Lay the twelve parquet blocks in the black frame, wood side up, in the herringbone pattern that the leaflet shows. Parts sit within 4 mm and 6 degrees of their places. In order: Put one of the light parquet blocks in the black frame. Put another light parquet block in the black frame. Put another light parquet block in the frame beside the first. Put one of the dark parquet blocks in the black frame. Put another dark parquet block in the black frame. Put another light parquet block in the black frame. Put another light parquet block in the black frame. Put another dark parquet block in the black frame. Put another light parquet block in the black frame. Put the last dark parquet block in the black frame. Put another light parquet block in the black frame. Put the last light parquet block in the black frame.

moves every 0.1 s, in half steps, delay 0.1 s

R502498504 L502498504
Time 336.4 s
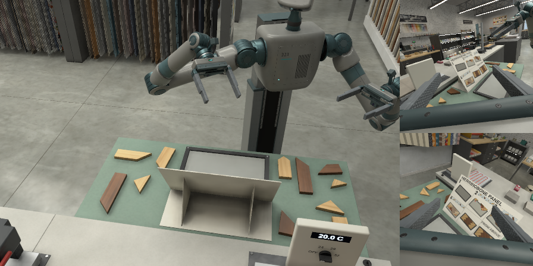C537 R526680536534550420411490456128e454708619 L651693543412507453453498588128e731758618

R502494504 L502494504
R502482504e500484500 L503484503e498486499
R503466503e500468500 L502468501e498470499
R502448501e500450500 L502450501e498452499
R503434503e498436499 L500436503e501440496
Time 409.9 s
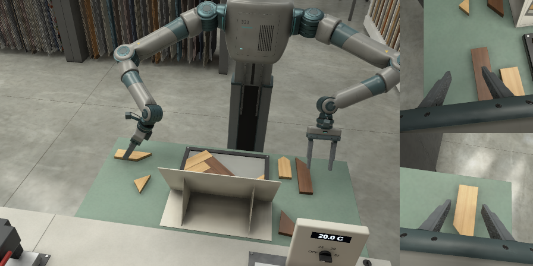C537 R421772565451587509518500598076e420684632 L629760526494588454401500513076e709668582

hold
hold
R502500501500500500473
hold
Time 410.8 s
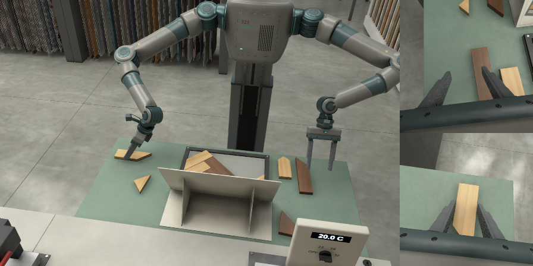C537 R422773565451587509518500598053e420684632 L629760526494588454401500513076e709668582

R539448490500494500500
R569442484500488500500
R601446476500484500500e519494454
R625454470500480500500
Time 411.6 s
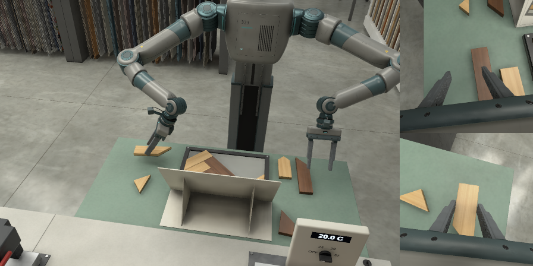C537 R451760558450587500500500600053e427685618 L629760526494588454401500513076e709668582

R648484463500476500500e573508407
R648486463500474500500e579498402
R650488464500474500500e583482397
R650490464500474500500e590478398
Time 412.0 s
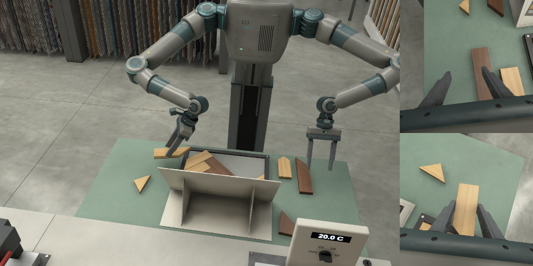C537 R474758552450587493487500599053e439686604 L629760526494588454401500513076e709668582

R647490465500476500500e594484406
R647492465500476500500e603482408
R649492466501476498500e607476412
R650494464500474500500e612482418
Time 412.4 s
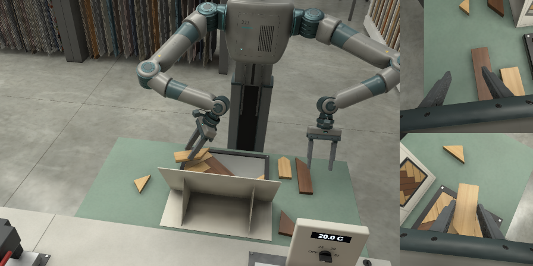C537 R498757546451586487474500597053e454683589 L630760526494588454401500513076e709668582

R650494464500474500500e616492429
R648496463498474499500e619502439
R647496465498476499500
R647498465498476499500
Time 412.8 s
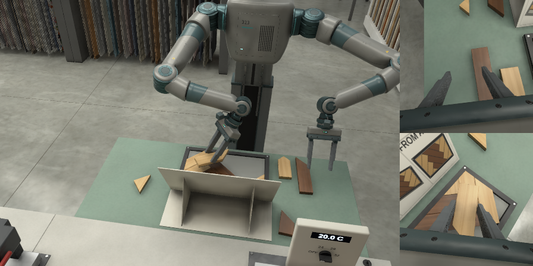C537 R521757540454586481461500592053e473682579 L630760526494588454401500513076e709668582

R649500466498474499500 L497496503
R649502466498474499500
R640508467498476499500
R628512469498478499500
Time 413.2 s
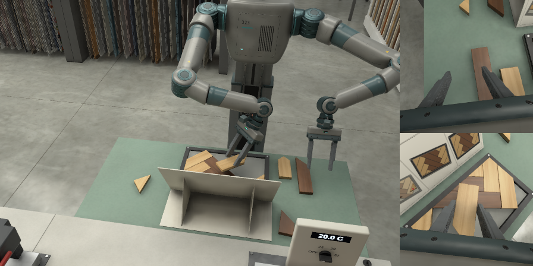C537 R544758534457586475449500586053e492683573 L630760526494588454401500513076e709668582

R604520476498482499500
R579524485498486499500
R550528492
R527526496498494499500
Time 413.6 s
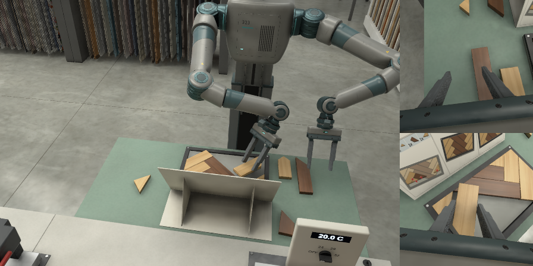C537 R558761531459586471443500582053e505685572 L630760526494588454401500513076e709668582

R511518499
hold
hold
hold
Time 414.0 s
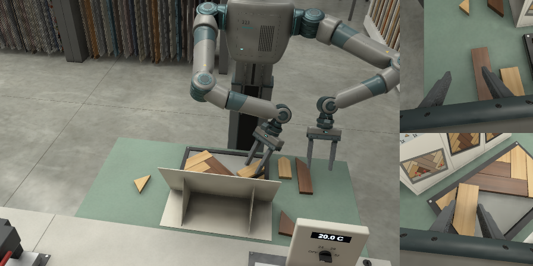C537 R560764530460587470441501581053e507686572 L630759526494588454401500513076e709668582

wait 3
R496498502
hold
hold
R500508503502500501500
R500520503
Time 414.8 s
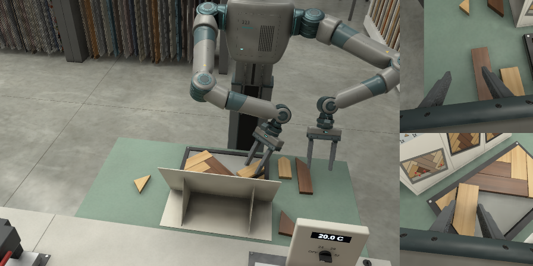C537 R559764530460587470441500581053e507686572 L630759526494588454401500513076e709668582

R502526504
R502524501
R501516498
R500508497
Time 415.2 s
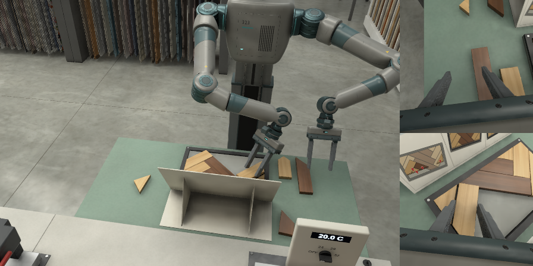C537 R560768530459586471441499581053e508689573 L630760526494588454401500513076e709668582

R500504497
R500500497
hold
R498498499
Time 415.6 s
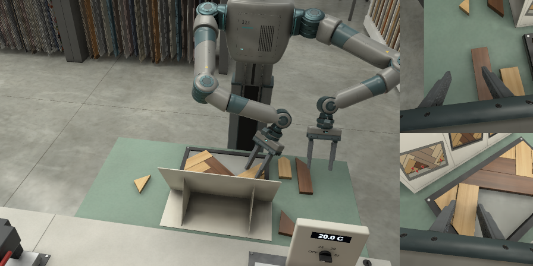C537 R560769529459587471441499581053e509689573 L630759526494588454401500513076e709668582

hold
hold
hold
R497498503500500500510
R497498503500500500505
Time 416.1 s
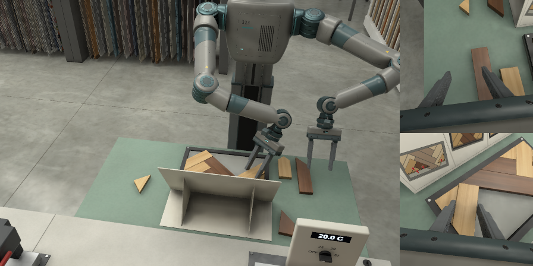C537 R560769529459587471441499581063e509689573 L630759526494588454401500513076e709668582

hold
hold
R496488502
R490472502
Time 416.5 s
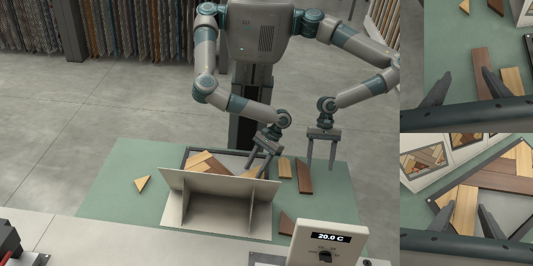C537 R560769529459587471441499581058e509689573 L630759526494588454401500513076e709668582

R470456499500496500500 L492498504
R438448497500492500500e432458492 L478498505
R405450493500486500500 L457498509
R374460491500482500500 L436500512498500499500e453514457
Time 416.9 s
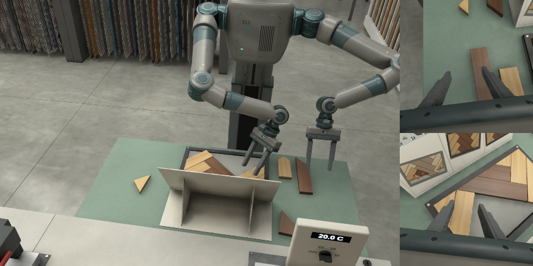C537 R553762528460586469438500579058e500684572 L627760527493588454401499513076e707669580

R355470491501480498518 L432506514
R347478489501478498500 L442516512
R345484491500476500500 L460524509
R347488489500476500500e353462551 L479526506
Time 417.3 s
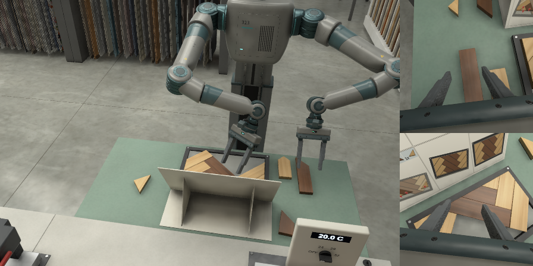C537 R530758526465587465430500571076e476678576 L618762528494588453401500513076e700672574

R345490491500476500500e360464559 L492520504
R344492489500478500500e363462567 L497512503
R343494491500478500500e367464575
R343496491500476500500e376466580
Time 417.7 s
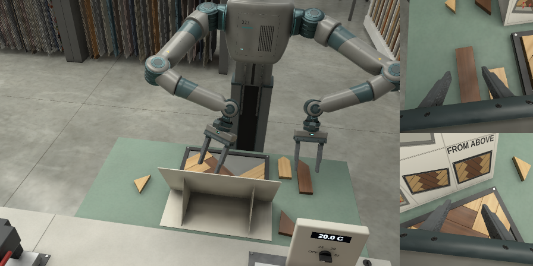C537 R507757524469587461421500562076e455672586 L617765528494588453401500513076e699674574

R343496491500476500500e386470583
R344496489500476500500e393470588
R344496489500476500500e403470588
R344500489500476500500e413474589
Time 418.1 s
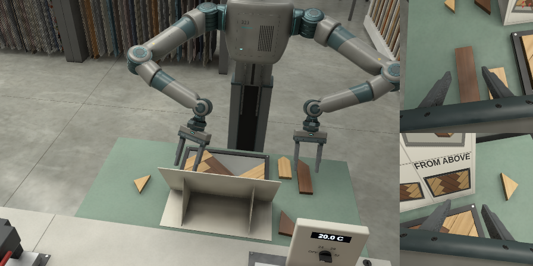C537 R483757522474587457414500551076e437667599 L617765528494588453401500513076e699674574

R344500489498478499500e422476586
R344502489498478499500e432480584
R350506492498478499500e444480573
R360510492500478500500
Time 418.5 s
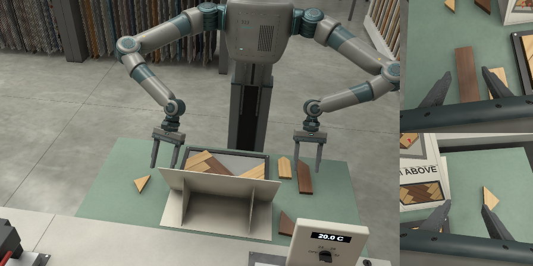C537 R459758520480587455408500540076e425663612 L617765528494588453401500513076e699674574

R380516493500482500500
R405522493499486502500
R434526496497490500500
R460528499
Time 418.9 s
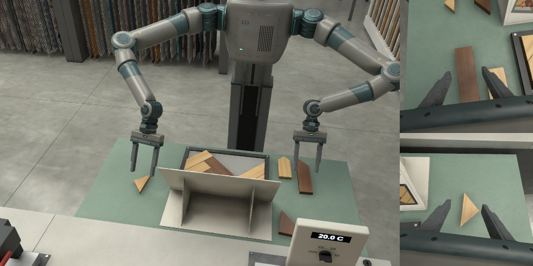C537 R442762518484587453405500532076e421663619 L617765528494588453401500513076e699674574

R479522501
R493514502500498500500
R499506502
hold
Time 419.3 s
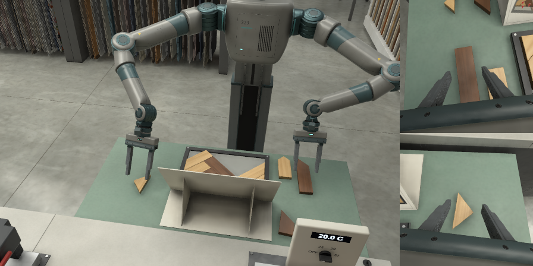C537 R439765518485587452405500530076e421664620 L617765528494588453401500513076e699674574

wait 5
R503498503
hold
hold
hold
R502496501 L502514501500498500500
L503530503
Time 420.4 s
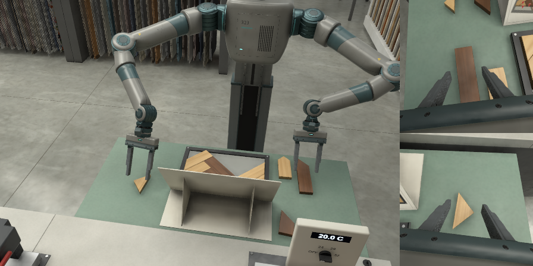C537 R439765518485587452405500530076e421664620 L617765528494588453401500513076e699674574

L503542503
L503542503
L502534501
L502522501
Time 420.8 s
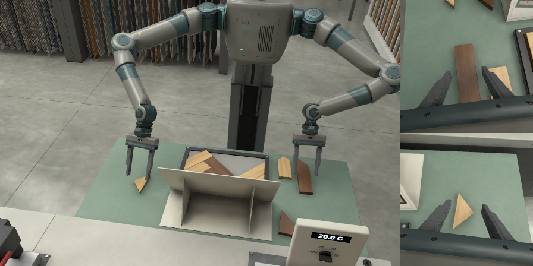C537 R440765518485587452405500530076e421664619 L617771528495588453401500512076e698678574

L502512501
hold
hold
L500498503500500500473
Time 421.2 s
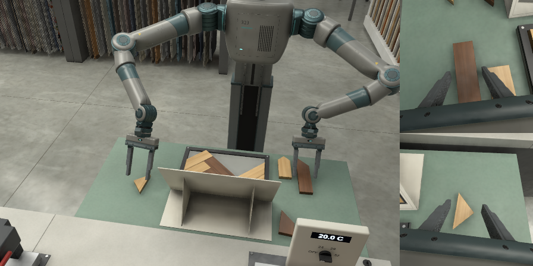C537 R440765518485587452405500530076e421664619 L617773528495588453401500512076e697679574

hold
hold
L502498501
L502496501
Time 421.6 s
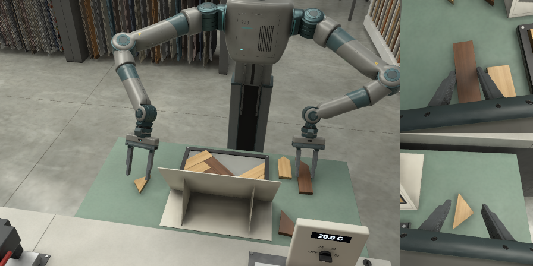C537 R440765518485587452405500530076e421664619 L617773528495588453401500512054e697679574

L499482502500500500494e496484492
L492464504500498500500
L472446509500492500500
L446436516500486500500
L416438522500478500500
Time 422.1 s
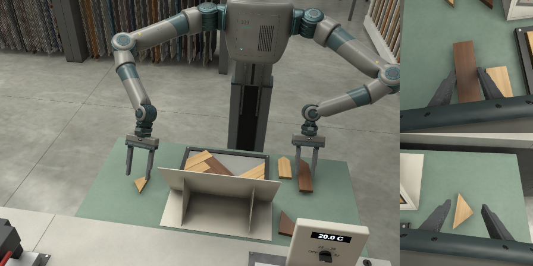C537 R440765518485587452405500530076e421664619 L615768529495588453400500510054e695677572

L393448527500472500500e386518431
L380462531500468500500e361528426
L373470533500466500500e345534431
L369476535500466500500e334540441
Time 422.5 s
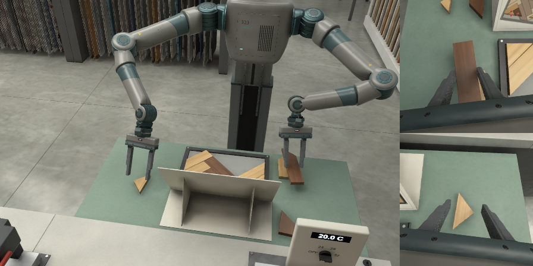C537 R439765518485587452405500530076e421664619 L599761532502588453400500495054e677680561

L367482537500464500500e328542451
L367486537500464500500e325536462
L367488537500464500500e320512465
L367490537500466500500e316488470
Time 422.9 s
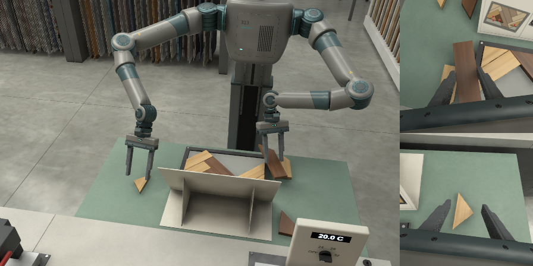C537 R439765518485587452405500530076e421664619 L579758537511589455403500476054e650686554

R503498503 L367492537497466500500e316472477
L369496538499466502500e317464488
L370498536499466502500e325476503
L379504536499466502500
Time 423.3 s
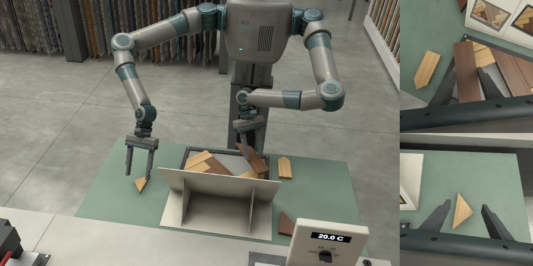C537 R439765518485587452405500530076e421664619 L555758543521588458410500456054e622681551

L390510532500470500500
L412520526499476502500
L435526520499482502500
L460530514
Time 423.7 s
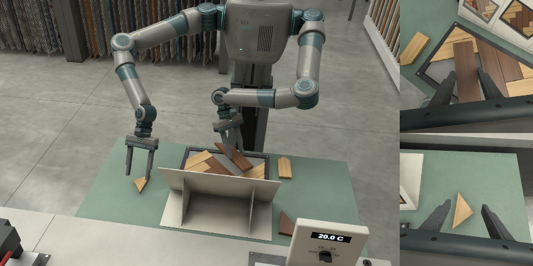C537 R439765518485587452405501530076e421664619 L541760547527588461417501444054e603684555

L480528509
L492518504
hold
hold
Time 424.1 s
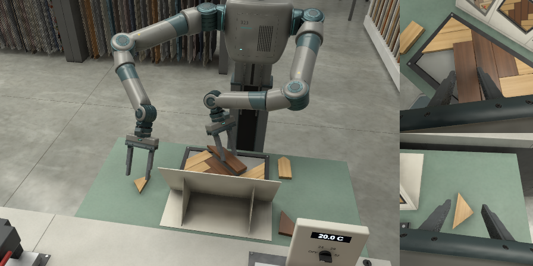C537 R439765518485587452405500530076e421664619 L537764548528588462419500442054e600687557

hold
hold
L503498503
hold
L506498502
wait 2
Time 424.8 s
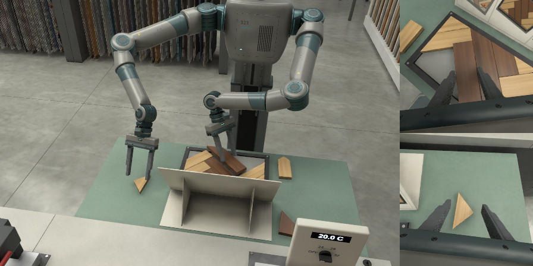C537 R439765518485587452405500530076e421664619 L537764548527588462419500442054e600687557

hold
hold
L502508504500498500500
L502516504
L502520501
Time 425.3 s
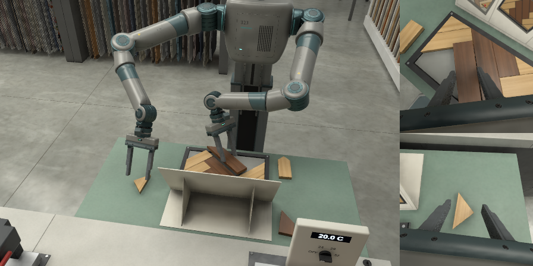C537 R439765518485587452405500530076e421664619 L537766548528588462419500441054e600688558

L500514497
L501510496
hold
L503506500
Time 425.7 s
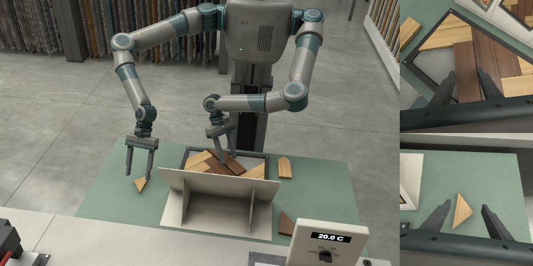C537 R439765518485587452405500530076e421664619 L537768548528588462419500441054e600689558

L503506500
hold
L502502501
hold
